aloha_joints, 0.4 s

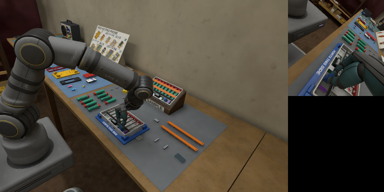R joints 42 21 8 99 19 81 -125, 365 -152 45, -13 -13 -98, 3 99 -14, 1, tips 13 30 105, 13 48 106, 6 38 53. Torso joints 470. Base. Camera 51 -585 508, 60 61 -52, 73 -68 6
[0.727, 0.371, 0.146, 1.733, 0.325, 1.419, -2.184, 0.01, 0.013, 0.030, 0.105, 0.013, 0.048, 0.106, 0.006, 0.038, 0.053, 0.470, 0.000, 0.000, 0.000]

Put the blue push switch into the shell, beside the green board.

[0.747, 0.374, 0.152, 1.739, 0.354, 1.418, -2.230, 0.00, 0.015, 0.040, 0.102, 0.014, 0.039, 0.102, 0.006, 0.038, 0.052, 0.470, 0.000, 0.000, 0.000]
